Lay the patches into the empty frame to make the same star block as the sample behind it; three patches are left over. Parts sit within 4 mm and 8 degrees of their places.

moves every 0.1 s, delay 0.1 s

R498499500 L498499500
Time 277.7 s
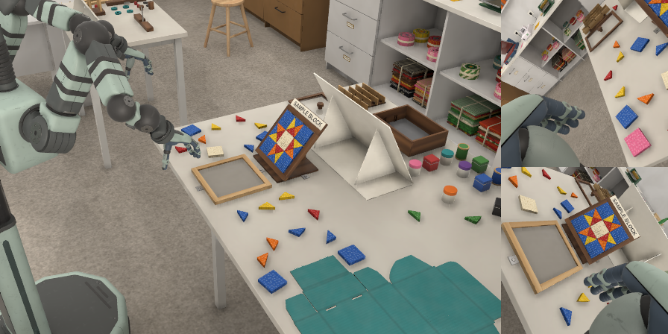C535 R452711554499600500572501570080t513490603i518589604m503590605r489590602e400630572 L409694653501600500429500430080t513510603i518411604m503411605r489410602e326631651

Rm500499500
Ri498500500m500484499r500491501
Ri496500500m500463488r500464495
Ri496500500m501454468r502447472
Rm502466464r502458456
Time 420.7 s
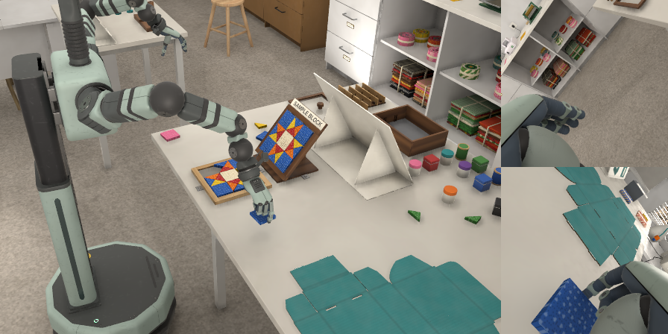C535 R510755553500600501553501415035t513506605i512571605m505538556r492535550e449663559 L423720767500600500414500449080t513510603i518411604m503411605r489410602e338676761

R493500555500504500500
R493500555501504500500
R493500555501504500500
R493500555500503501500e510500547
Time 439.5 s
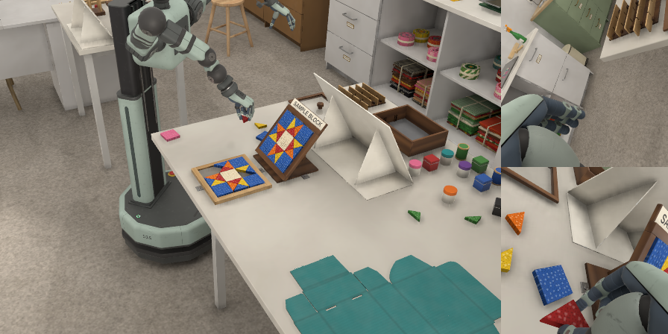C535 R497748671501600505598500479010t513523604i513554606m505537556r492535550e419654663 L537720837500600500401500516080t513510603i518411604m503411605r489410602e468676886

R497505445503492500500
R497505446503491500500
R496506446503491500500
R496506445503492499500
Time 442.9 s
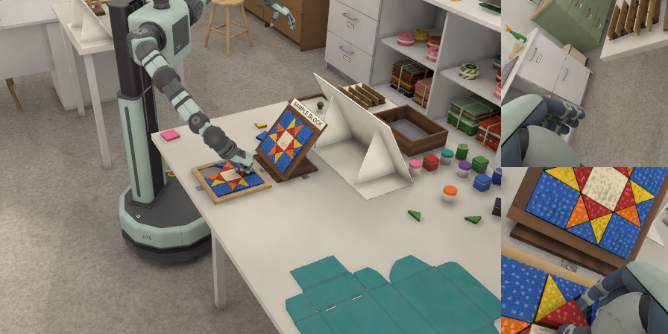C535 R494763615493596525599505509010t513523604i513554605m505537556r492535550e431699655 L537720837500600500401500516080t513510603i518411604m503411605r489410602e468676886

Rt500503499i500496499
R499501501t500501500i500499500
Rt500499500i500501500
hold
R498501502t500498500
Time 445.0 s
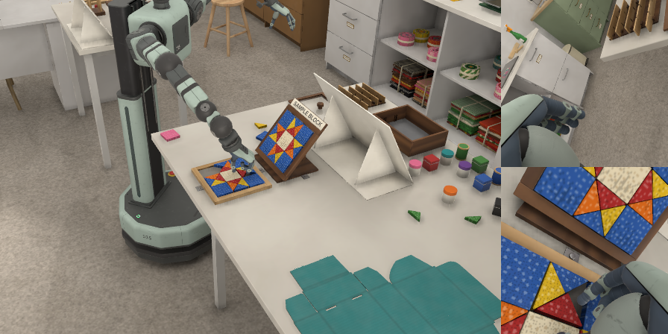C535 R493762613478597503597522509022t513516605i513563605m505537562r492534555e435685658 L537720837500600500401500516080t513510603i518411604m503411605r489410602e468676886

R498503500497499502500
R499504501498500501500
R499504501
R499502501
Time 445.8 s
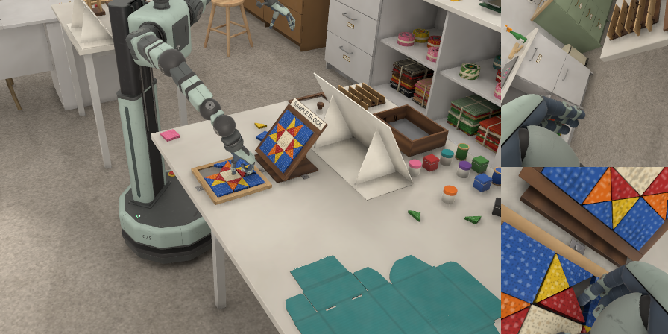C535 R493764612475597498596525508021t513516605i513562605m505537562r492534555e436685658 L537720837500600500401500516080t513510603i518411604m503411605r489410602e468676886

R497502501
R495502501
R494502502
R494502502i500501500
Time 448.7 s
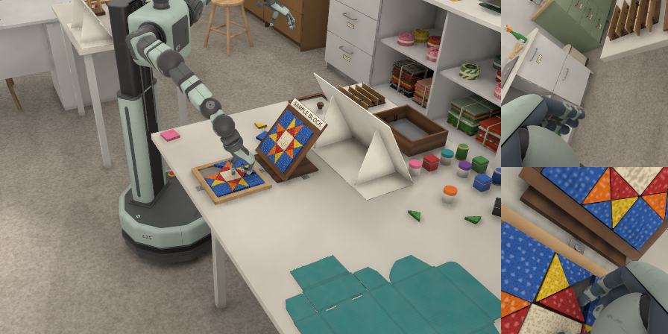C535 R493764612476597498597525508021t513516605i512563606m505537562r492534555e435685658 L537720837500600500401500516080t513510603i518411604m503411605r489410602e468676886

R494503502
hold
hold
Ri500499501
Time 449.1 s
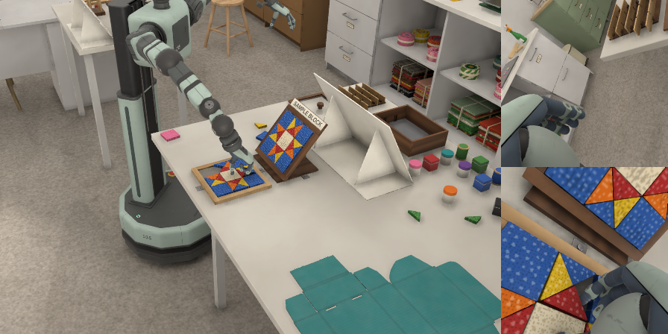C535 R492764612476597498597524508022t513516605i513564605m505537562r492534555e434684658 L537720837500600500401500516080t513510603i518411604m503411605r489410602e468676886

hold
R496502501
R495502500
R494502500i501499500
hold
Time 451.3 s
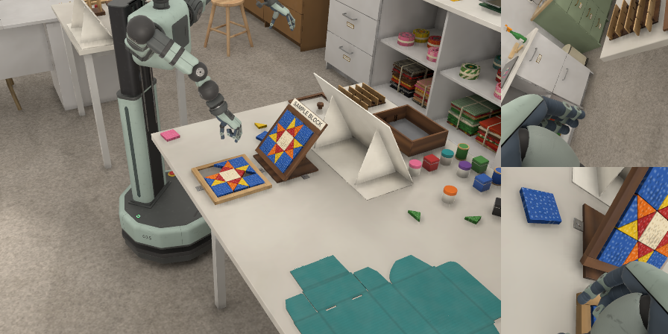C535 R484755658485599504596516475023t513515605i513564605m505537562r492534555e415655661 L537720837500600500401500516080t513510603i518411604m503411605r489410602e468676886

R515500553500512497500
R520499551499513496500
R525499548499513496500
R529499546499512496500
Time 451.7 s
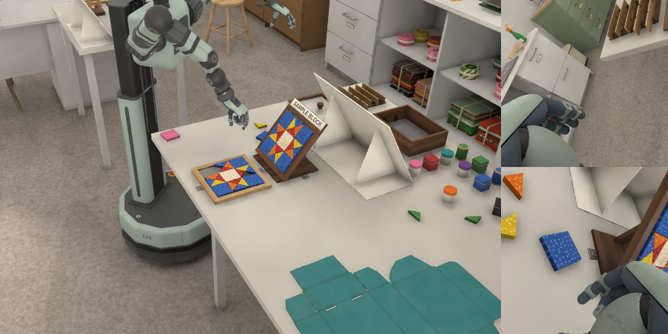C535 R491754677490599504591511460023t513515605i513564605m505537562r492534555e427651668 L537720837500600500401500516080t513510603i518411604m503411605r489410602e468676886

R534499542499512497500
R539500538499512497500
R542500533499512497500
R543500529498511497500
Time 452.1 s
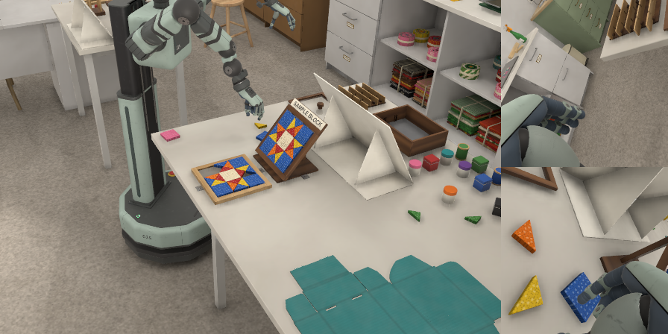C535 R507754694494600503583506444023t513515605i513564605m505537562r492534555e447650686 L537720837500600500401500516080t513510603i518411604m503411605r489410602e468676886

R540499525498509497500
R536500522499508498500
R528500517499506499500
R520499512499504499500
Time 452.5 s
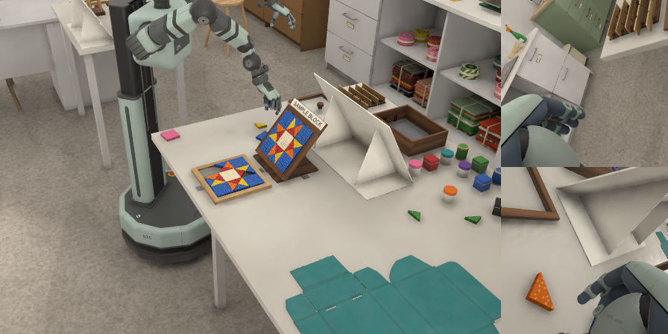C535 R524754704498600501575503434023t513515605i513564605m505537562r492534555e460656703 L537720837500600500401500516080t513510603i518411604m503411605r489410602e468676886

R511499506
R503499502500501499500
hold
hold
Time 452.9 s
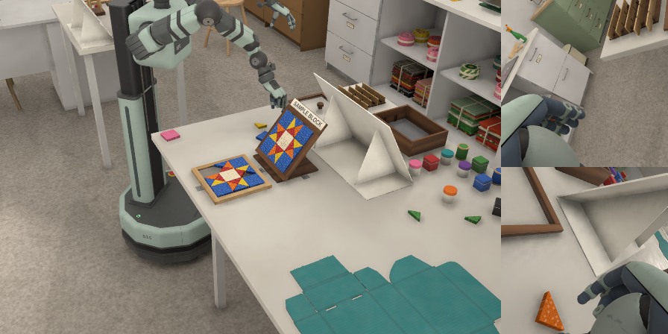C535 R529754707498600500573501431023t513515605i513564605m505537562r492534555e463659708 L537720837500600500401500516080t513510603i518411604m503411605r489410602e468676886

hold
hold
R499500498
R499500497
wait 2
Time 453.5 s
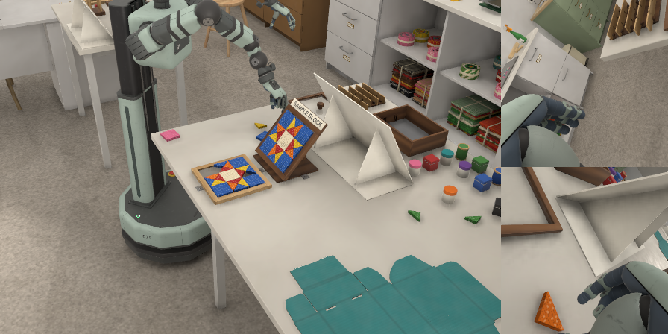C535 R529754706498600500573501432023t513515605i513564605m505537562r492534555e463659708 L537720837500600500401500516080t513510603i518411604m503411605r489410602e468676886

hold
R501507498
R504515497500501499500e508517498
R505522497
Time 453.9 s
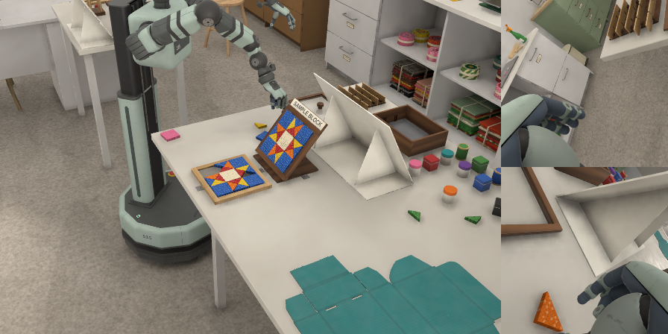C535 R529755706499600500573501431023t513515605i513564605m505537562r492534555e464660708 L537720837500600500401500516080t513510603i518411604m503411605r489410602e468676886

R504523497500501499500t500502500i500498500
R501520498t500506500i500495500
R499515499t500509500i500492500
R499508500t500505500i500490500
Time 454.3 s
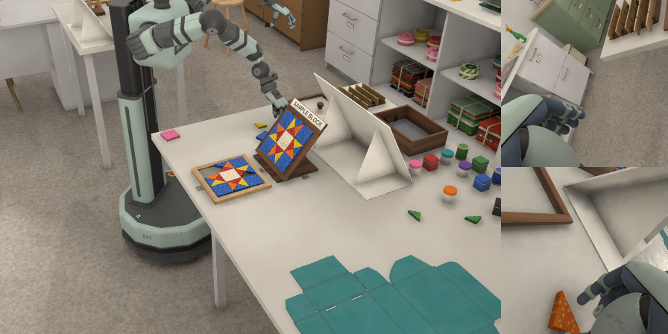C535 R531765705499600500572501431020t513517605i513562605m505537562r492534555e467668708 L537720837500600500401500516080t513510603i518411604m503411605r489410602e468676886

R499503500t500505500i500495500
Rt500502500i500499500
Rt500505499i500496499m500500499
Rm500500497r500500498
Rt500505499i500494499
R498498499m500500497r500500497
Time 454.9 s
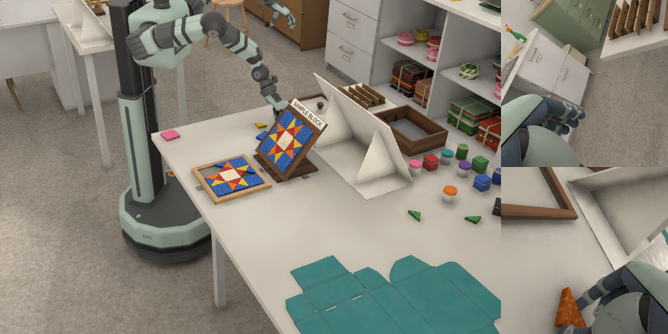C535 R531767705500600500572500431010t512523605i513555606m506537561r492534554e468670708 L537720837500600500401500516080t513510603i518411604m503411605r489410602e468676886

R498488499
R496476498m500500498r500501498
R485471492
R472473483
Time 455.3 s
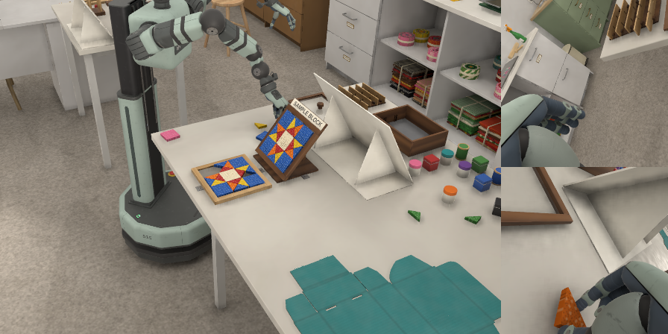C535 R531762705500600500572500431010t512523605i512555606m506537558r492534552e466666707 L537720837500600500401500516080t513510603i518411604m503411605r489410602e468676886

R460482476500499500500
R454492472
R453498468
R455499466500499500500t501506498
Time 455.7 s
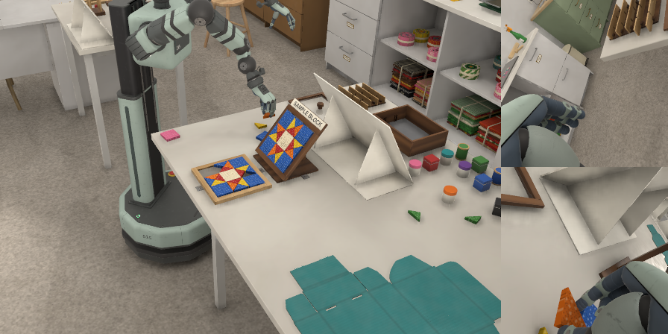C535 R513755695500600500573500431010t512523605i512555606m506537558r492535551e454653694 L537720837500600500401500516080t513510603i518411604m503411605r489410602e468676886

R459499461i501494498m500500499
R463500457500499500500r500500499
R468500453t500506499
R473500450500499500500m500500499e459505460
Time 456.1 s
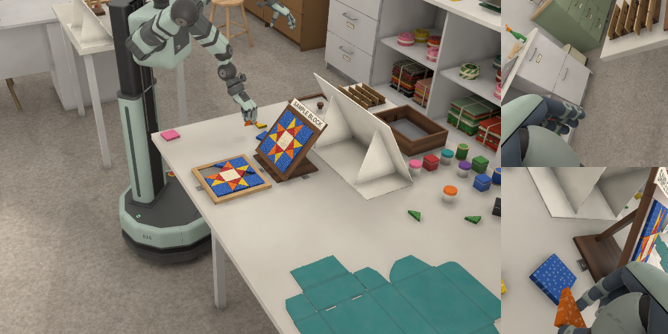C535 R497755678500600500574500432010t513523604i513554605m506537557r492535551e440650678 L537720837500600500401500516080t513510603i518411604m503411605r489410602e468676886

R479499447t500507499
R485499445500499500500
R492499444
R497499444500499500500
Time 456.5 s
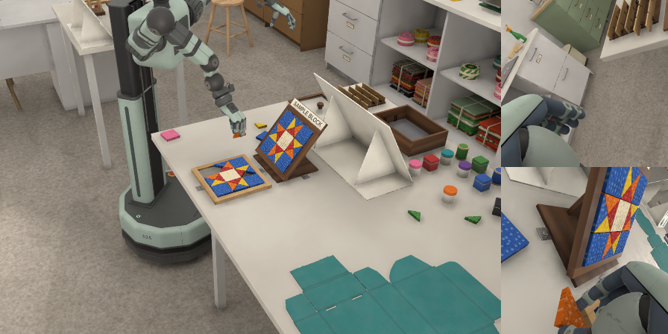C535 R489755659500600501574500433010t512523605i513554605m506537556r492535550e426653667 L537720837500600500401500516080t513510603i518411604m503411605r489410602e468676886

R504499445
R510500445500499500500
R516500447
R518501449500499500500
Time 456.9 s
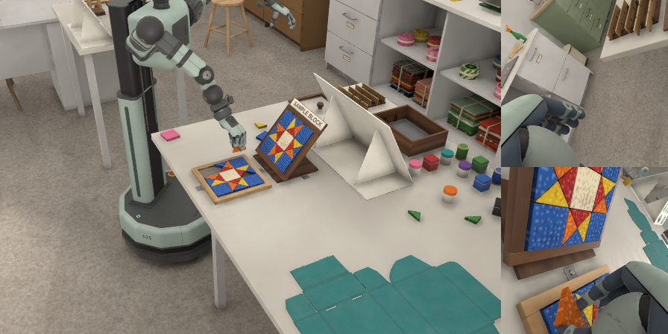C535 R491755635500600501576501435010t512523605i513555605m506537556r492535550e421659661 L537720837500600500401500516080t513510603i518411604m503411605r489410602e468676886

R518503455
R514507463
R508513478
R502516492
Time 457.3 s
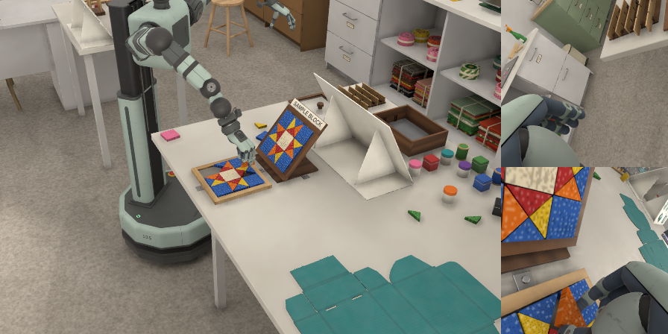C535 R498757615499600502576501435010t512523605i513555605m506537556r492535550e428667659 L537720837500600500401500516080t513510603i518411604m503411605r489410602e468676886

R499511500
hold
hold
hold
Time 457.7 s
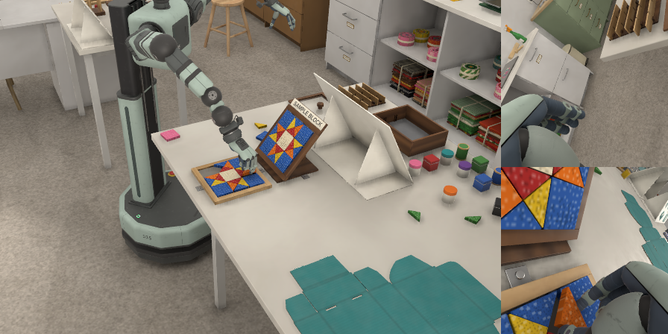C535 R499762613500600501576501435010t512523605i513555605m506537556r492535550e430671659 L537720837500600500401500516080t513510603i518411604m503411605r489410602e468676886

hold
hold
R499499501
R499499502
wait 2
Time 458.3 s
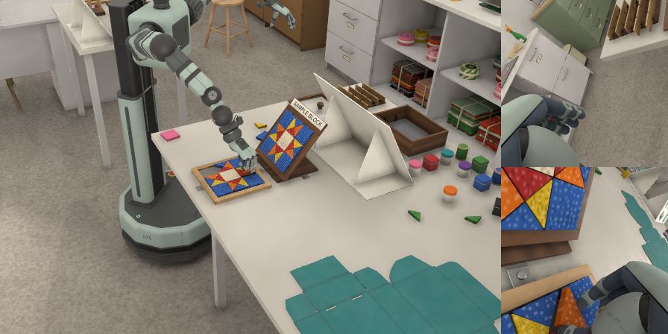C535 R499762614500600501576501435010t512523605i513555605m506537556r492535550e430671659 L537720837500600500401500516080t513510603i518411604m503411605r489410602e468676886

hold
R499501500
R498502499
hold
R498501500
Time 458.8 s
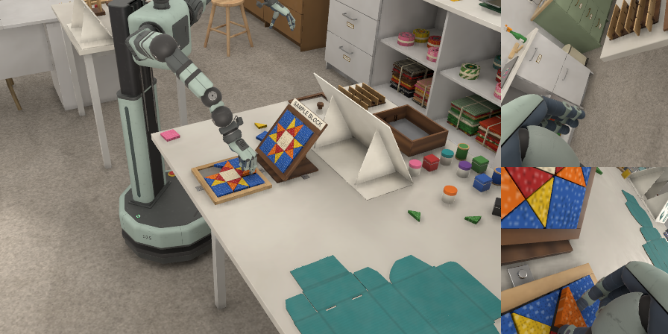C535 R499762613500600501576501435010t512523605i513555605m506537556r492535550e430672659 L537720837500600500401500516080t513510603i518411604m503411605r489410602e468676886

R498502501
R499503501
R499501500
R499500499
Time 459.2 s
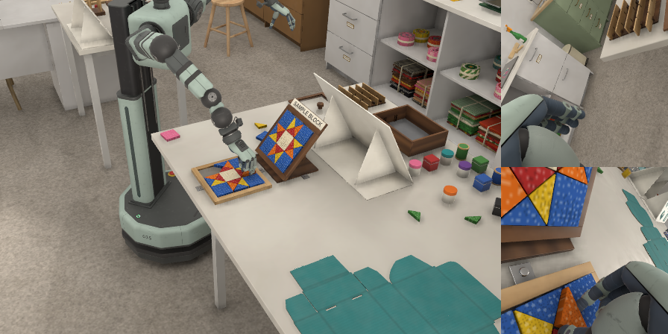C535 R499763614500600501576501435010t512523605i513554605m506537556r492535550e431672659 L537720837500600500401500516080t513510603i518411604m503411605r489410602e468676886

R499501499
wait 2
Rt500503499i500497499
Rt500499500i500499500
Ri500501500
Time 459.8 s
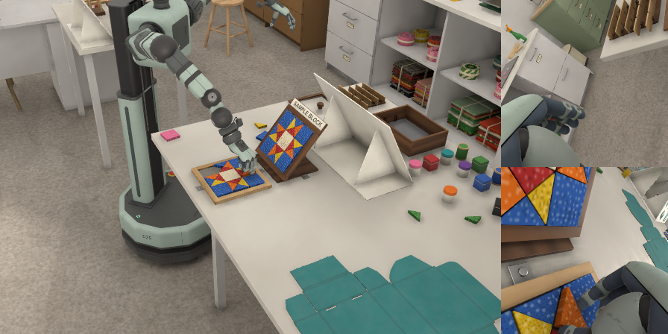C535 R499763613500600501576501435010t512523605i513555605m506537556r492535550e431672659 L537720837500600500401500516080t513510603i518411604m503411605r489410602e468676886

Rt500499500
Rt500499500i500501500
Rt500498500i500502500
Rt500494500i500506500
Rt500492500i500509500m500499503r500499503
Rt500492500i500509500m500500505r500499504
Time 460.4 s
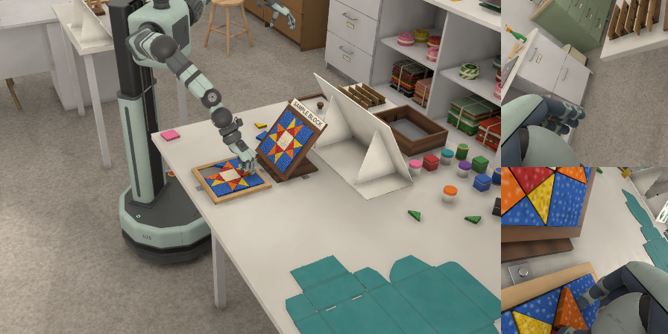C535 R499763613500600501576501435014t512521604i513558605m506537556r492535550e431672659 L537720837500600500401500516080t513510603i518411604m503411605r489410602e468676886

Rt501494500
R498498501t501496500i500504500m500500503r500500502
R498487501i500502500r500500502
R496476503t500501500i500499500
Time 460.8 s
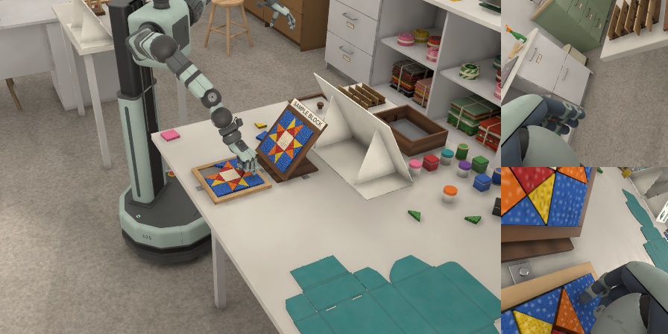C535 R498763613500600501576501435026t513513604i513566605m506537561r492534554e430671659 L537720837500600500401500516080t513510603i518411604m503411605r489410602e468676886

R486477518t500503500i500497500e479480499
R473485535t500498500i500502500e469477498
R467492544t500493500i500506500m500500501
R467496547t500490500i500510500
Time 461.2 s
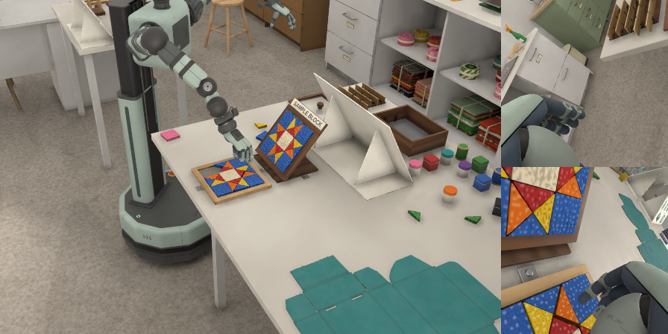C535 R493756621500600501576501435024t513514604i513565605m506536562r492534556e422664658 L537720837500600500401500516080t513510603i518411604m503411605r489410602e468676886

R474499551t500489500i500510500
R483499554t500490500i500509500
R495499556
R507499556
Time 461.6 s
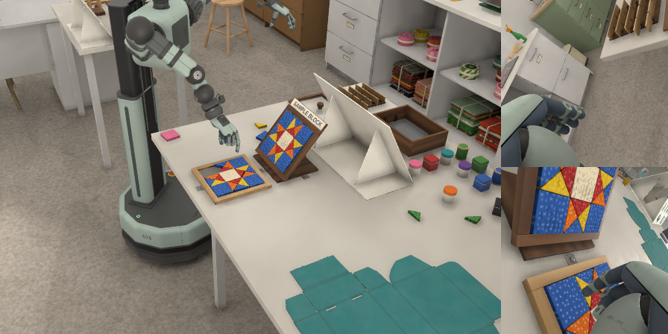C535 R482755642500600501576501435043t513501605i513578605m506536563r492534556e413656660 L537720837500600500401500516080t513510603i518411604m503411605r489410602e468676886

R520499553
R530499548
R539500541e550499529
R544500534e546505529
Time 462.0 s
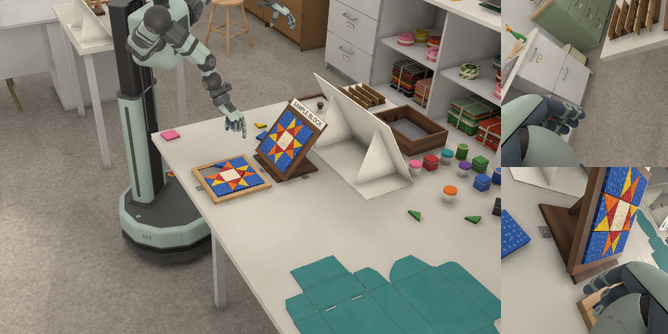C535 R492754666500600501576501435048t513498604i513580605m506536563r492534556e434651673 L537720837500600500401500516080t513510603i518411604m503411605r489410602e468676886

R544499527e539507527
R539499521
R530499516500500500500
R521499511
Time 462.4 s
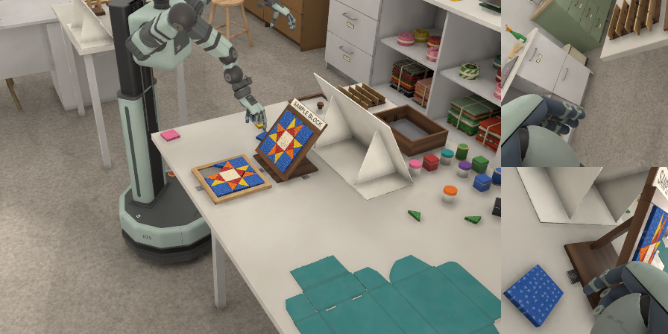C535 R509754676499600501576501435048t513498604i513580605m506536563r492534556e445653681 L537720837500600500401500516080t513510603i518411604m503411605r489410602e468676886

R511499505
hold
hold
hold
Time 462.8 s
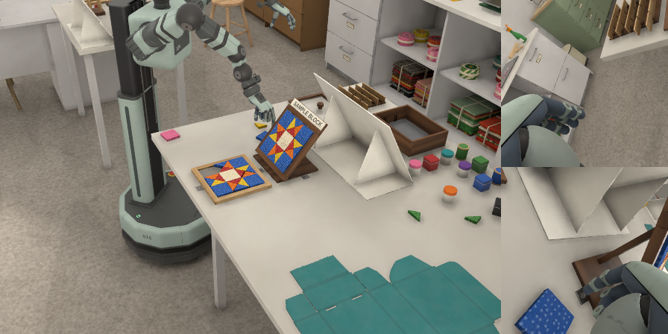C535 R515754679499600501576501435048t513498604i513580605m506536563r492534556e450655685 L537720837500600500401500516080t513510603i518411604m503411605r489410602e468676886

hold
hold
R499499499
R499499498
hold
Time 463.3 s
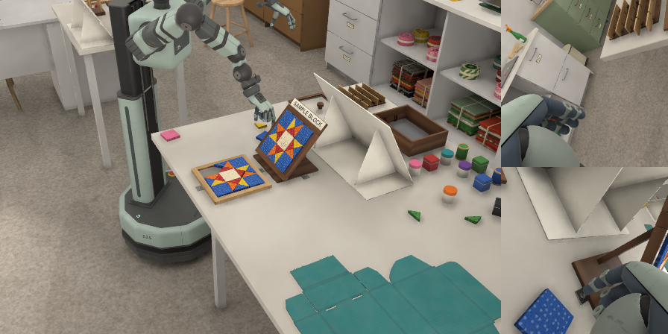C535 R515754679499600500576501435048t513498604i513580605m506536563r492534556e450655685 L537720837500600500401500516080t513510603i518411604m503411605r489410602e468676886

hold
hold
R500508498
R502517497
R503524496
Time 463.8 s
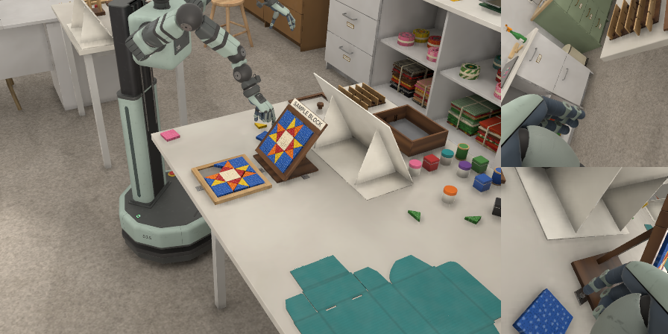C535 R515756678499600501576501435048t513498604i513580605m506536563r492534556e451657684 L537720837500600500401500516080t513510603i518411604m503411605r489410602e468676886

R503525497t500502500i500498500
R501522498t500505500i500495500
R499516499t500508500i500492500
R498509500t500510500i500495500
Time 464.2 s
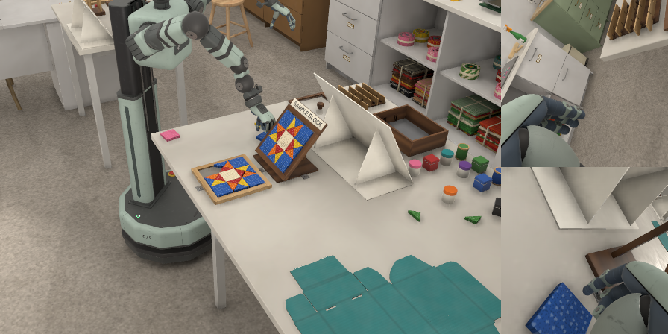C535 R516765677499600500576501435044t513500605i513578605m506536563r492534556e455663684 L537720837500600500401500516080t513510603i518411604m503411605r489410602e468676886

Rt500504500i500495500
Rt500499500i500496500
R499500499t500502500i500495500m500500499r500500499
Rt500505500i500495500m500500497r500500497
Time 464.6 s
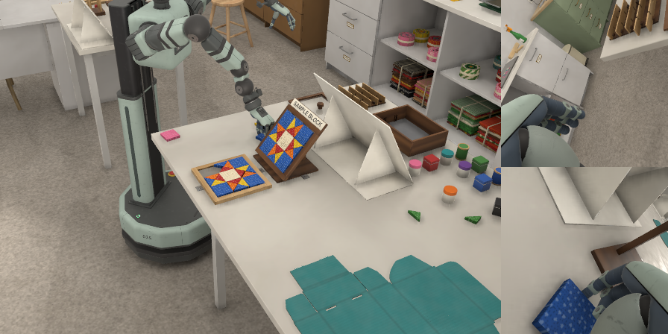C535 R516767677499600500576501435036t513505605i513572605m506536563r492534556e456664684 L537720837500600500401500516080t513510603i518411604m503411605r489410602e468676886

Rt500508500i500495500
R499497499m500500497r500500498
R499487499500499500500i501495500m500500497r500500498
R496476498500496500500i501494500r500500498
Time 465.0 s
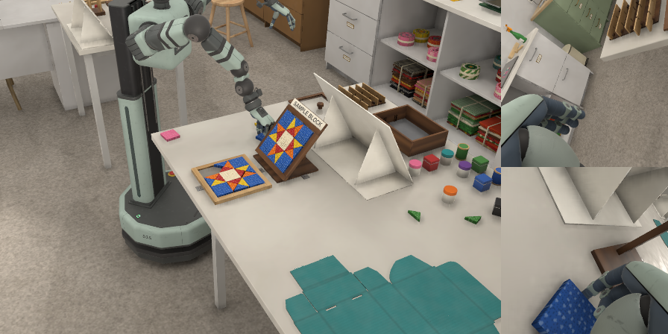C535 R516767677499600500576501435035t513506605i512571605m506536559r492534553e455663684 L537720837500600500401500516080t513510603i518411604m503411605r489410602e468676886

R484470494500488500500m500500498
R471471488500479500500
R461481483500470500500m500501499r500501499e443487458
R456493480501465500500
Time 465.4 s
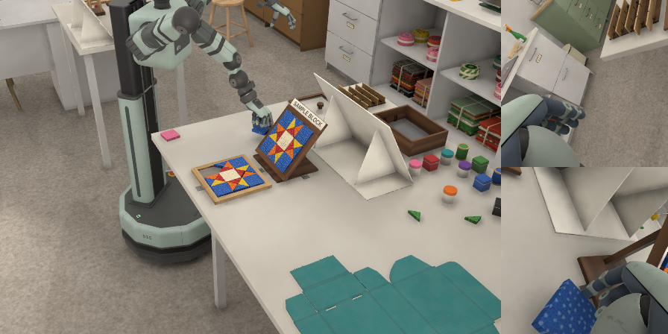C535 R511756675499600500586501449035t513506605i513571605m506536557r492534551e444655678 L537720837500600500401500516080t513510603i518411604m503411605r489410602e468676886

R457499477501463500500
R460500476500463499500
R462500472500462499500
R463500468500463500500
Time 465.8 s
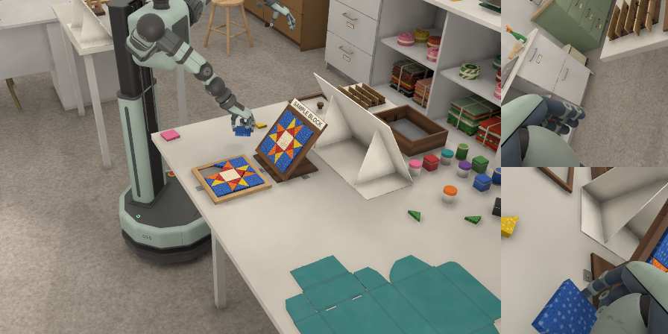C535 R491755665500600501600500506035t513506605i513571605m506537556r492535550e413658659 L537720837500600500401500516080t513510603i518411604m503411605r489410602e468676886

R463500462500469500500
R464500457500478500500
R468500453500488501500
R472499451
